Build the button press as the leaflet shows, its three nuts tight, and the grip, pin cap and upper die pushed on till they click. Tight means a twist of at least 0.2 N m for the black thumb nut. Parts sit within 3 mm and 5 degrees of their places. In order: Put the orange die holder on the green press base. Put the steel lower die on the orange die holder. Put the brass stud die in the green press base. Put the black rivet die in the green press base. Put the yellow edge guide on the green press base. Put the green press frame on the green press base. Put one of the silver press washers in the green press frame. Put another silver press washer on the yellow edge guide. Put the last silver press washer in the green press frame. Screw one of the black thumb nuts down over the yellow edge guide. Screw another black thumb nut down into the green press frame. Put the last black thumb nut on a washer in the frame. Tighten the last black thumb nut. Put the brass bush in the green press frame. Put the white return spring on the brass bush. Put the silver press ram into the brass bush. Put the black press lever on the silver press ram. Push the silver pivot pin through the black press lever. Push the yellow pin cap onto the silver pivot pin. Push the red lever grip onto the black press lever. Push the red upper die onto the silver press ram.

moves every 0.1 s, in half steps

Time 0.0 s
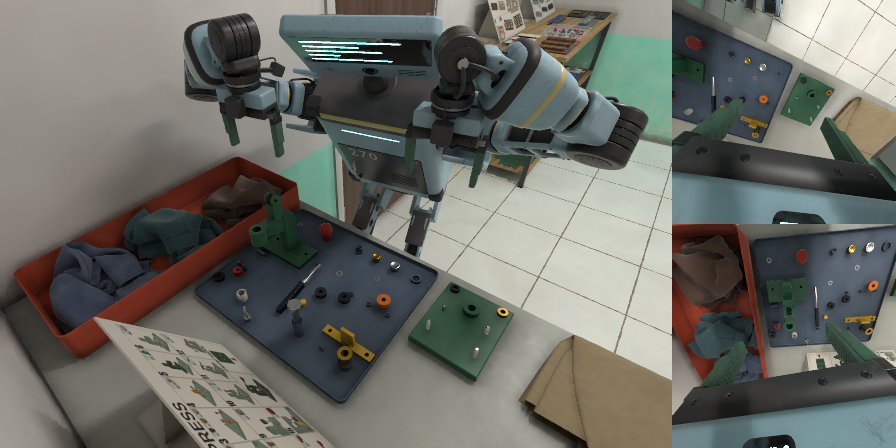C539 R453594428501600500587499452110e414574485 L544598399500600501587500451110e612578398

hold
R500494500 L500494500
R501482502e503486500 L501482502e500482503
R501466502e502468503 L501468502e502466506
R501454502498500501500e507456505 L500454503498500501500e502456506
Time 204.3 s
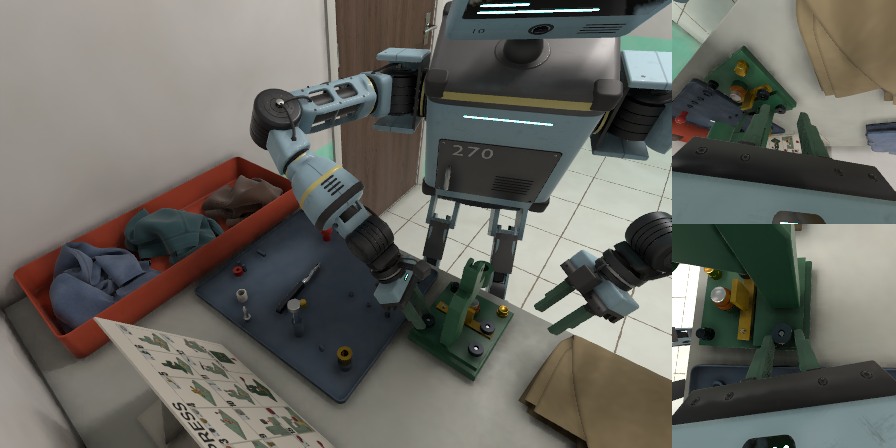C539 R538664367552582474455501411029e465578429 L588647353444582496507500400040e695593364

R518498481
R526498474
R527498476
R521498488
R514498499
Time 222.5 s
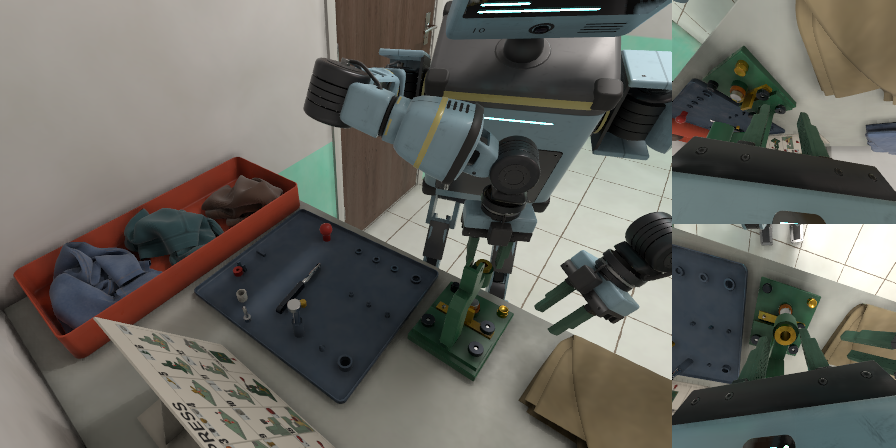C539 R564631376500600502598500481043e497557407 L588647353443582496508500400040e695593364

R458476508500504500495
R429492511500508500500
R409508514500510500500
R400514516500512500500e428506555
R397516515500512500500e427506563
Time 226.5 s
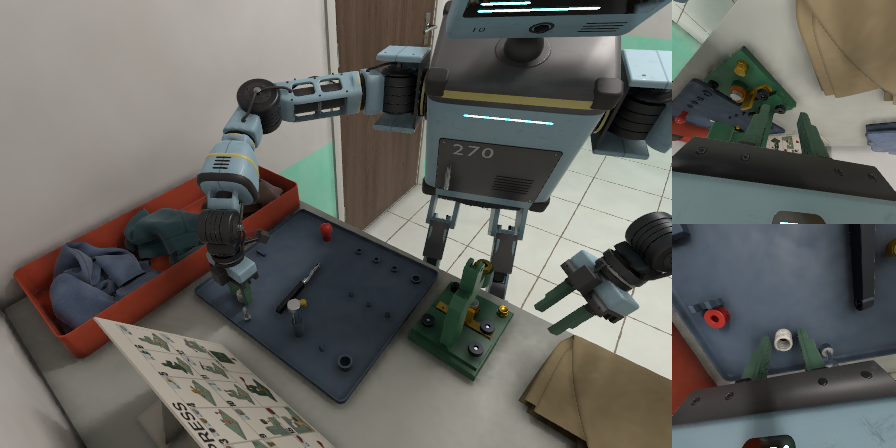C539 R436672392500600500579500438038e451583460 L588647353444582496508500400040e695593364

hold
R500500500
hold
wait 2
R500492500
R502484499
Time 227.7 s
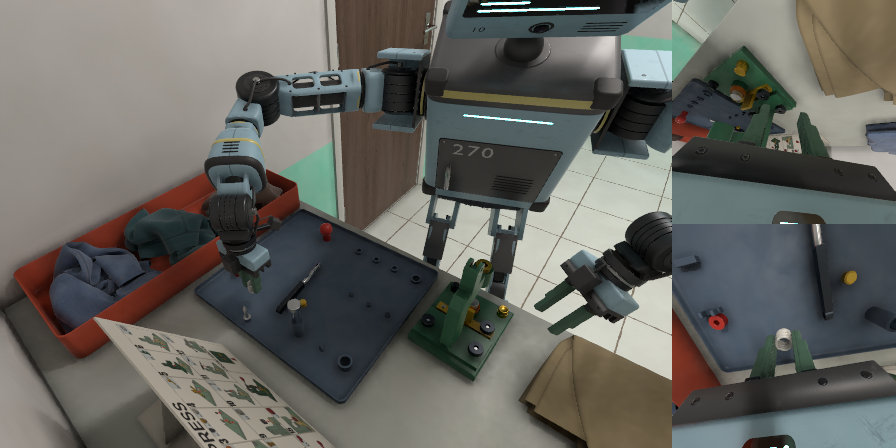C539 R447661391500600500581500442022e451579463 L588647353443582496508500400040e695593364

R594470486502490499500
R597470487502490499500
R598472488500490500500
R600470484500490500500
R598470485502490499500e510476461
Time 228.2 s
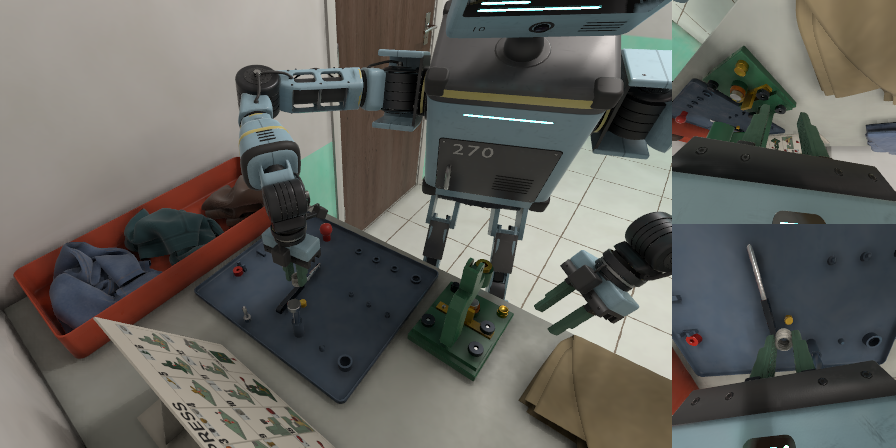C539 R474653387499600500587501450022e452574457 L588647353444582496508500400040e695593364

R598472485500488497500e515474458
R597472487499490498500e518478455
R597470487500490500500e521476450
R596470485500490500500e524476447
R596470485500490500500e529478443
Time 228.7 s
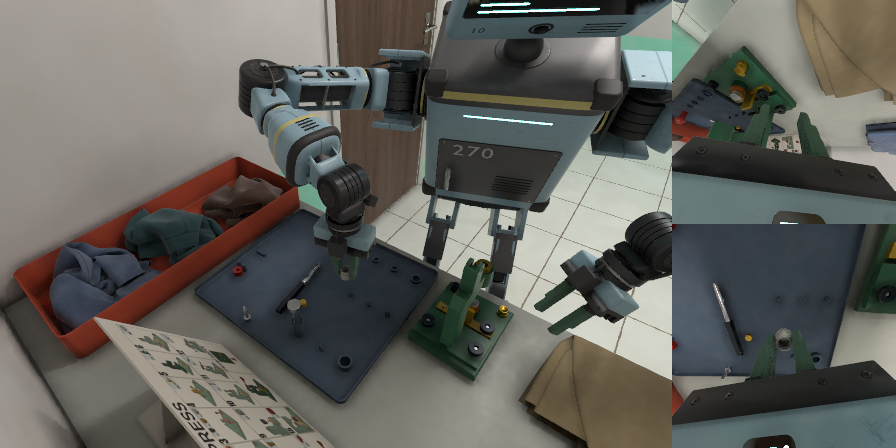C539 R501645384500600500591500459022e458567444 L588647353444582496508500400040e695593364

R597472487500490500500e533476443
R598472485500488500500e540478438
R598470485500488497500e545478438
R598470485500490497500e551478439
R597472487500490500500e557478439
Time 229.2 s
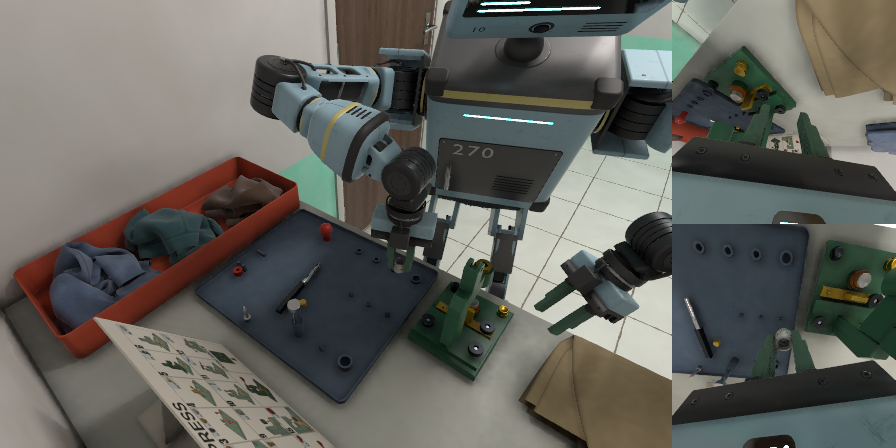C539 R528637381500600500595500469022e470561427 L588647353444583496508500400040e695593364

R597470487500490500500e561480441
R598470485499490498500e566478445
R597472487499490498500
R594474486500490500500
R582482488500490500500
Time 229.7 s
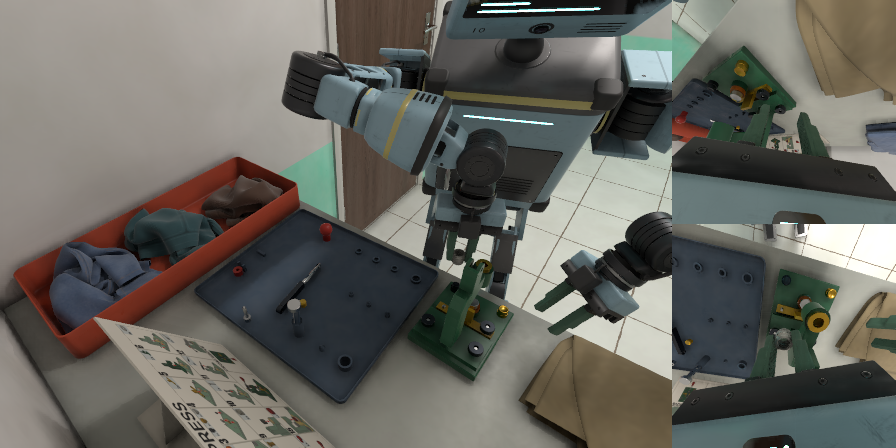C539 R555629377500600500598500478022e489555412 L588647353444582496508500400040e695593364

R567490490500492500500
R539500494
R517508499499498498500
R504508499
hold
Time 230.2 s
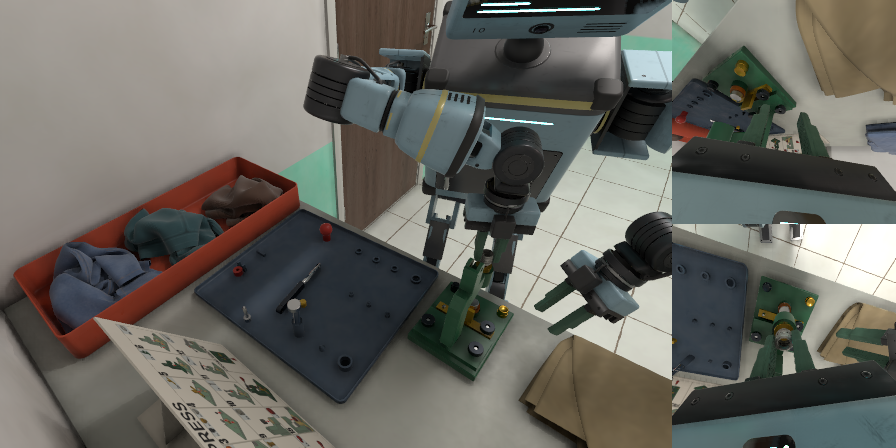C539 R565629376500600500598500482022e497556407 L588647353444582496508500400040e695593364

hold
hold
R500500500
R501502502504502499500
R501504502
R500506500
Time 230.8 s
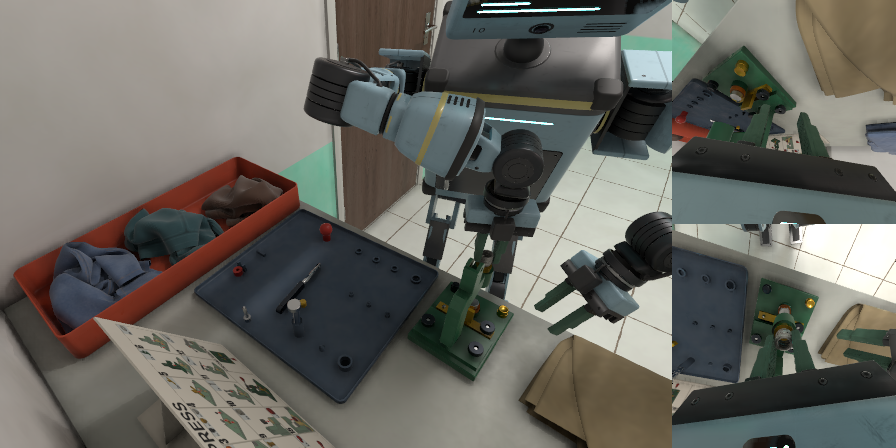C539 R565629376501600502598500481022e497557407 L588647353444582496508500400040e695593364

R500508500e498498501
R500508500e503496500
R500504500
hold
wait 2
R500502500500500500515
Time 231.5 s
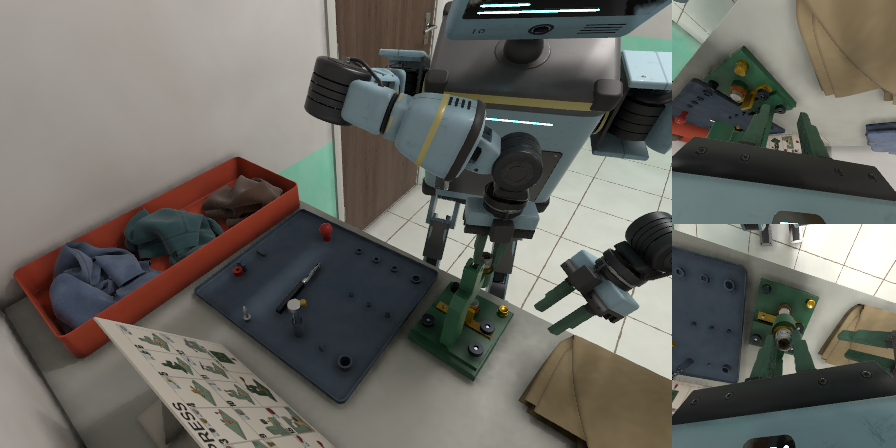C539 R565630376501600501598500482022e497556407 L588647353443582496508500400040e695593364

R500502500500500500514
hold
hold
R500496500
R500488500
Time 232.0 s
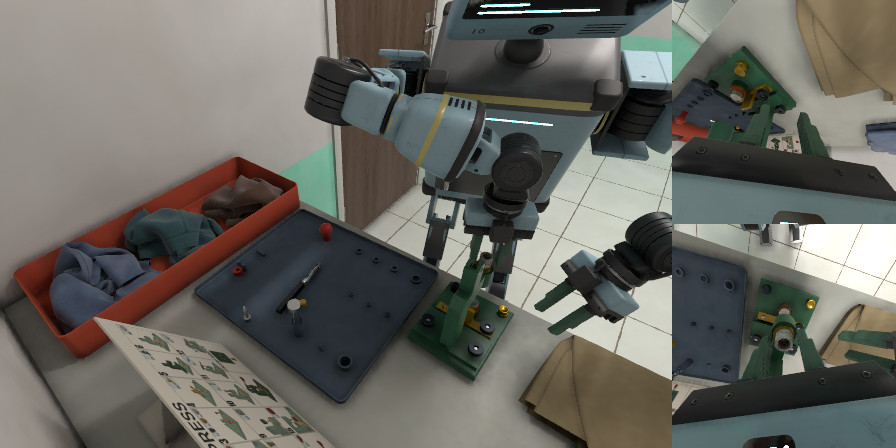C539 R565630376501600502598500482036e497556407 L588647353444582496508500400040e695593364

R497476500
R492466503
R479468512502502499500
R457484519500504500500
R433502528500506500506
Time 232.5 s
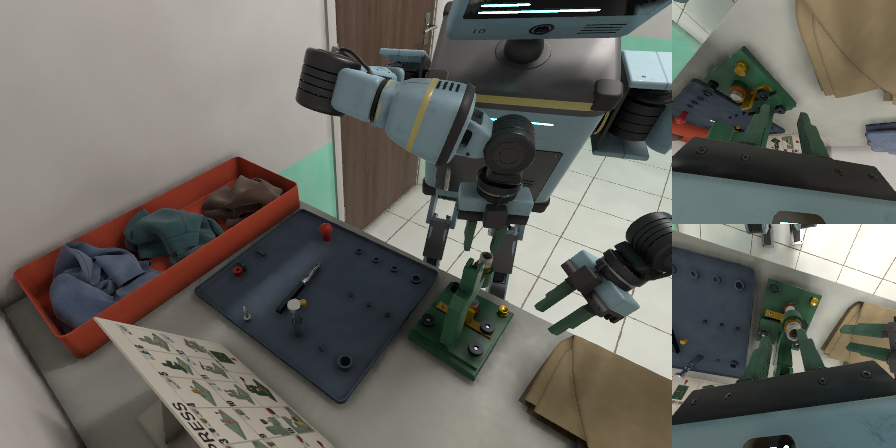C539 R560624378501600501598500480036e492554411 L588647353443582496508500400040e695593364

R419514536500508500500e429500552
R409520540500508500500
R406522536500508500500
R404524528500510500500
R402524515500510500500e440518569
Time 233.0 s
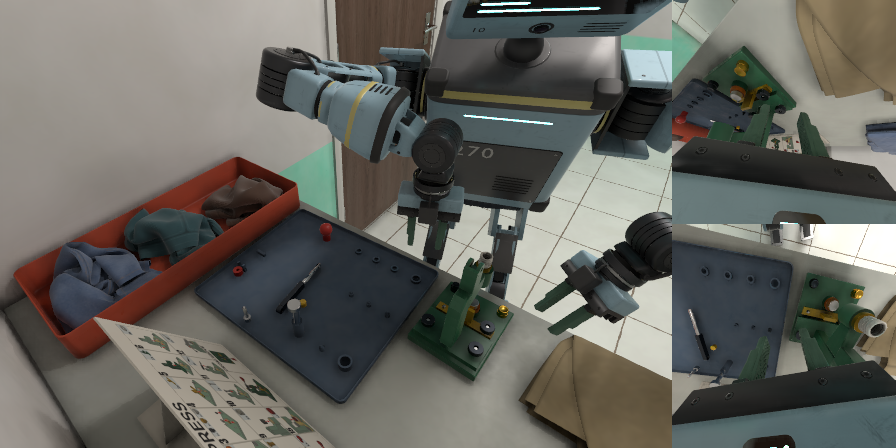C539 R535629387501600501596499472042e471557428 L588647353443582496508500400040e695593364

R403524503500510500500
R402522496500510500500
R400522493501510502500
R398526491501508502500
R401526485500508500500e477520542
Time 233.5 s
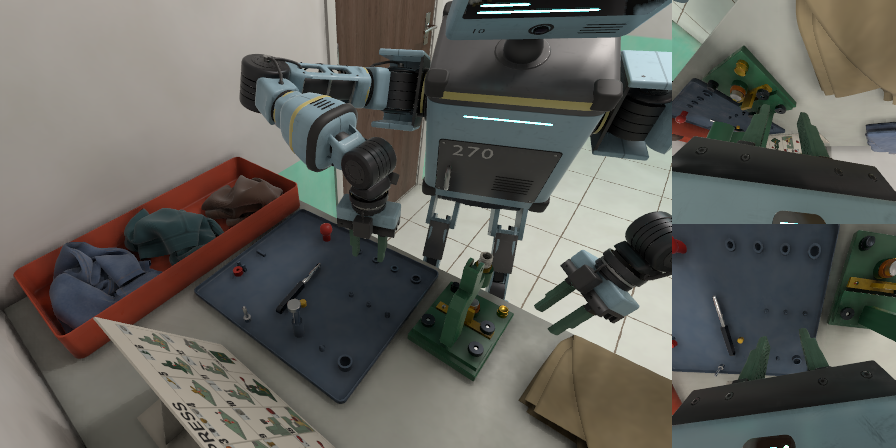C539 R507636386502600501593499464042e458565444 L588647353443582496508500400040e695593364

R406522475500510500500
R410520464500510500500
R414524456500508500500
R416520449498508501500
R420520448498508501500
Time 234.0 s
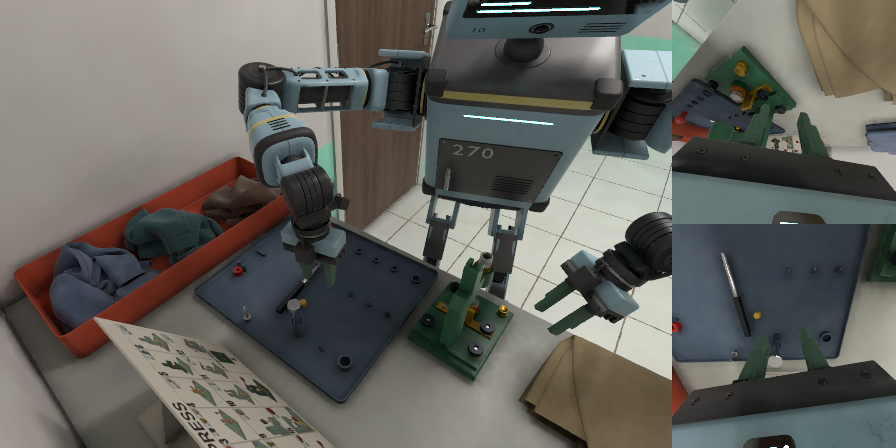C539 R482642376502600501590498456042e456570446 L588647353444582496508500400040e695593364

R434516456498506501500
R454510468498504501500e508502481
R476504483
R492500493498502501500
hold
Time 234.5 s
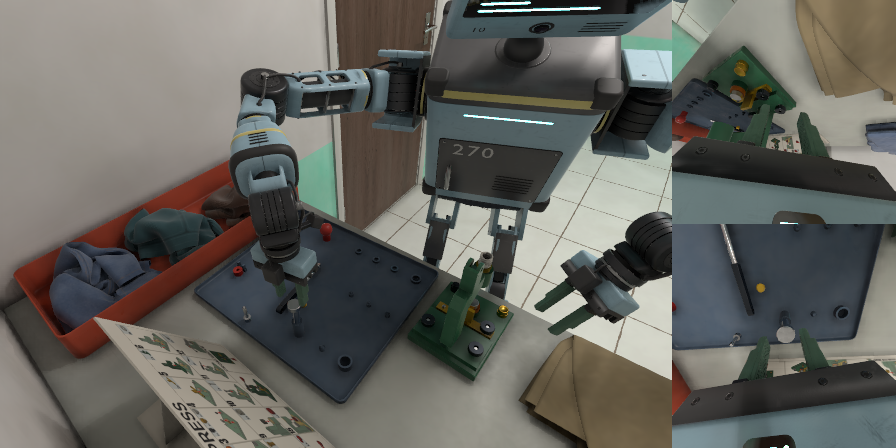C539 R472645368502600500588498452042e458572442 L588647353444582496508500400040e695593364

hold
R500506497
R500512497500498503500
R502522496
R502528496
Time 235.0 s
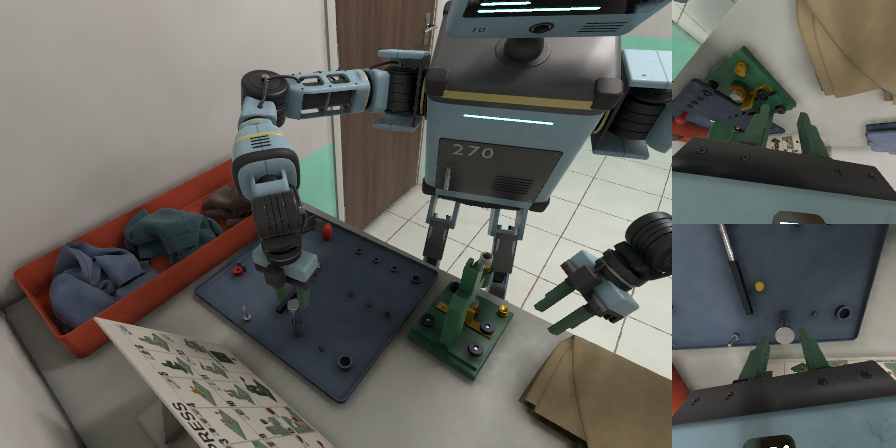C539 R472647368501600500588499453042e458573441 L588647353444582496508500400040e695593364

R500526497
R500516500
R500508500
R500502500
hold
R500500500500500500460
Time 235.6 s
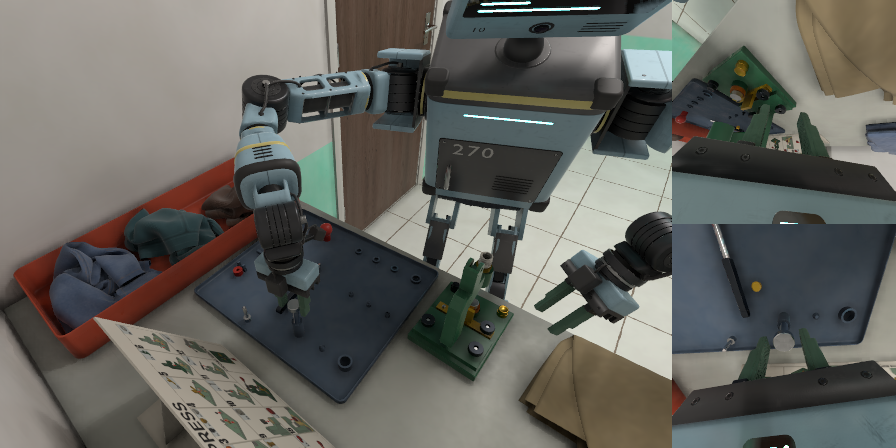C539 R472651367501600500588499453042e458574440 L588647353444582496508500400040e695593364

R500500500500500500460
R500500500500500500460
R500500500500500500472
hold
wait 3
R500490500
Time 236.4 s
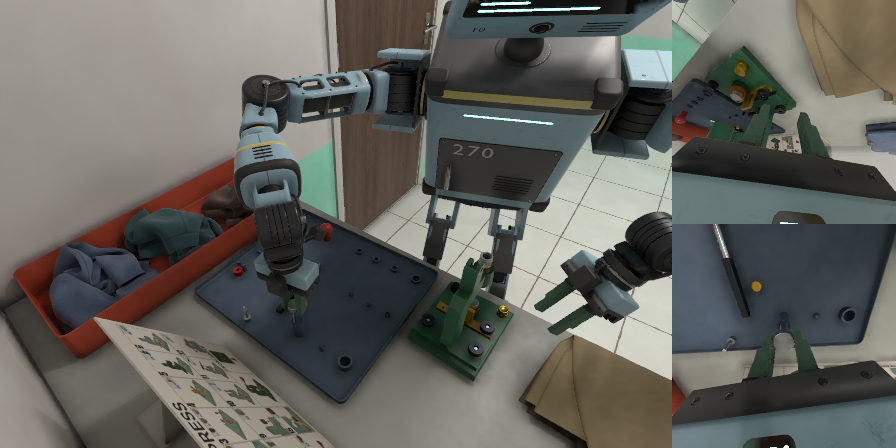C539 R472651367501600500588500453027e458574440 L588647353444582496508500400040e695593364

R500480500
R500464500
R501450502
R503442500
R510444500500498500500
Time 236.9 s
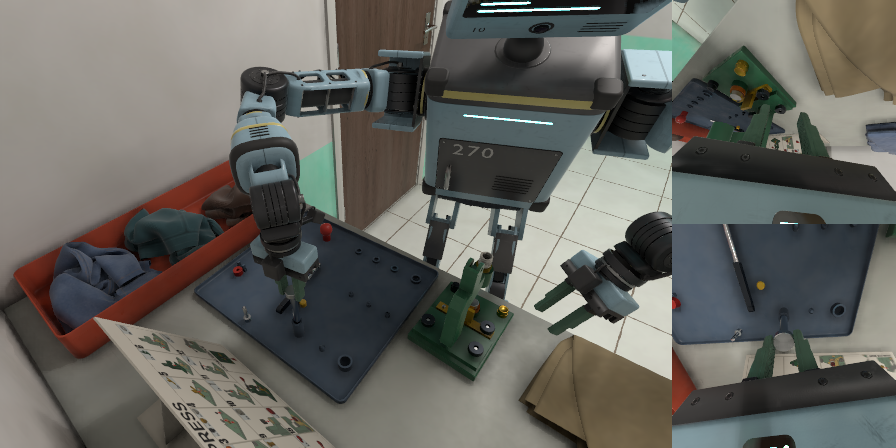C539 R472639367500600500588499453027e458571442 L588647353443582496508500400040e695593364

R530448502500496500500e505472503
R553454506500496500500e508470497
R576458506501494502500e511472491
R593458505500490500500e515474483
R599464508500490500500e518476478
